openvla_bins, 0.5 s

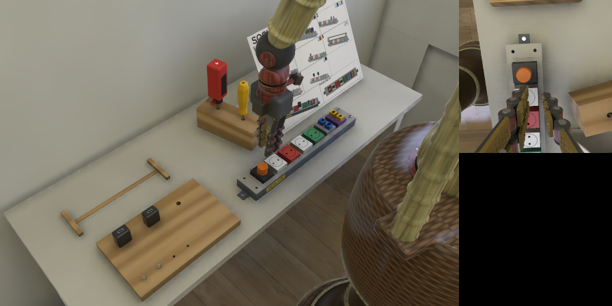R 96 -24 1094, 0 68 73, -68 -54 50, 21. Base. Camera 879, 0 -69 -72

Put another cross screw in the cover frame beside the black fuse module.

64 182 75 128 128 128 41 128 128 128
